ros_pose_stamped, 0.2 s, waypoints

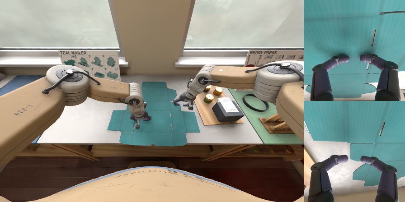R 502 -200 833, 18 12 -98, 1 99 12, 28, tips 0 -23 130, 0 22 130. L 409 68 799, 19 0 -98, 3 100 0, 23, tips 0 20 127, 0 -19 128. Base. Head 0 52. Camera 92 -1 1404, 62 0 -79, 0 -100 0
right_pose: {position: {x: 0.5020, y: -0.1995, z: 0.8330}, orientation: {x: 0.009, y: 0.994, z: 0.060, w: 0.089}}
right_gripper: {position: 0.0281}
right_thumb: {thumb_x: 0.0000, thumb_y: -0.0227, thumb_z: 0.1303}
right_index: {index_x: 0.0000, index_y: 0.0220, index_z: 0.1302}
left_pose: {position: {x: 0.4088, y: 0.0679, z: 0.7988}, orientation: {x: 0.016, y: 0.995, z: -0.001, w: 0.097}}
left_gripper: {position: 0.0228}
left_thumb: {thumb_x: 0.0000, thumb_y: 0.0205, thumb_z: 0.1271}
left_index: {index_x: 0.0000, index_y: -0.0190, index_z: 0.1276}
base: {forward: 0.0000, left: 0.0000, turn_left: 0.000}
head: {pan: 0.001, tilt: 0.901}

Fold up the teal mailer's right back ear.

right_pose: {position: {x: 0.5028, y: -0.1995, z: 0.8325}, orientation: {x: 0.010, y: 0.994, z: 0.060, w: 0.088}}
right_gripper: {position: 0.0278}
right_thumb: {thumb_x: 0.0000, thumb_y: -0.0227, thumb_z: 0.1304}
right_index: {index_x: 0.0000, index_y: 0.0223, index_z: 0.1304}
left_pose: {position: {x: 0.4075, y: 0.0691, z: 0.7877}, orientation: {x: 0.016, y: 0.995, z: -0.001, w: 0.095}}
left_gripper: {position: 0.0182}
left_thumb: {thumb_x: 0.0000, thumb_y: 0.0175, thumb_z: 0.1291}
left_index: {index_x: 0.0000, index_y: -0.0150, index_z: 0.1286}
head: {pan: 0.004, tilt: 0.899}
